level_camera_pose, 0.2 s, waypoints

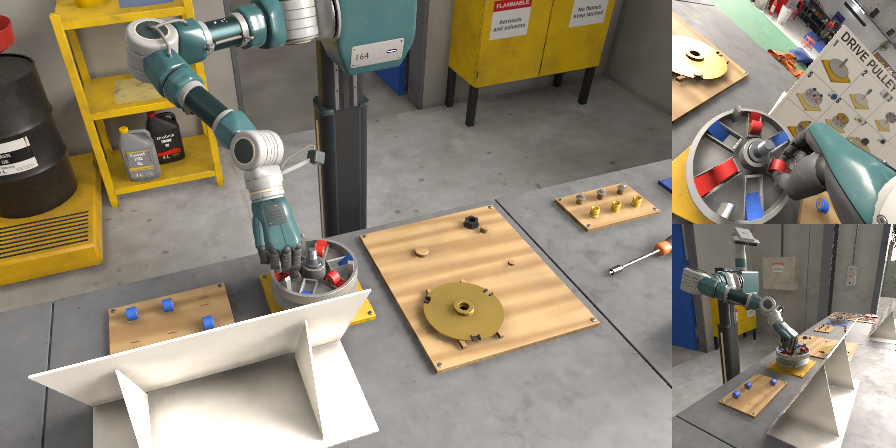R -104 719 788, 0 100 0, 33 0 -95, 3, tips 16 34 124, 16 60 125, 6 45 63, -10 43 56, -22 42 50. Base. Camera 1670, -2 62 79, 100 3 0
R474680447500600500533500405003t500500500i500500500m500500500r500500500l500500500 B500500500

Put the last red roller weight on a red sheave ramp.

R474680447500600500532500405000t502518494i503481493
